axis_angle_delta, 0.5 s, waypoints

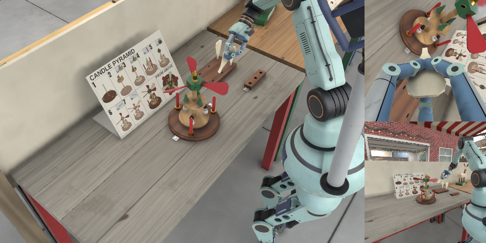R 392 -243 224, 25 73 -64, 96 -10 26, 0, tips 0 -8 145, 6 0 144, -8 5 147. Base. Camera 165 963 1149, 23 -63 -74, -94 -33 -1

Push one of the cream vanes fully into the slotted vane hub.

position: -0.4 9.1 2.3; rotation: 0.82 0.03 -0.58 32.7; gripper: 2.3; thumb: 0.0 2.0 -1.3; index: -2.5 -1.1 -2.0; middle: 2.8 -1.8 -2.4
